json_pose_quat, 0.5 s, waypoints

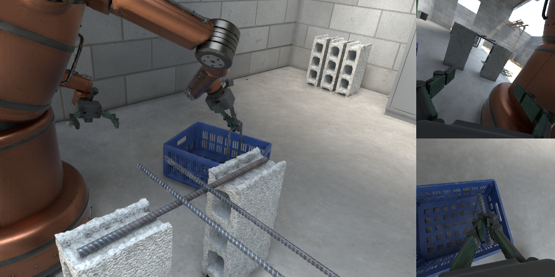R 822 -244 290, 51 -16 -84, 29 -89 34, 8. L 373 60 297, -20 -98 -7, -97 19 18, 138. Camera -130 -1062 888, 62 63 -47, 74 -67 6
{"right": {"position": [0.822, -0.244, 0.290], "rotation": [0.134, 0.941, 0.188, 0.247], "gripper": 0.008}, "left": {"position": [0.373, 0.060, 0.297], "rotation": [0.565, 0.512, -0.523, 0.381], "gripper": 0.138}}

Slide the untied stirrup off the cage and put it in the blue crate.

{"right": {"position": [0.788, -0.144, 0.262], "rotation": [0.076, 0.952, 0.173, 0.241], "gripper": 0.000}, "left": {"rotation": [0.565, 0.511, -0.523, 0.382]}}
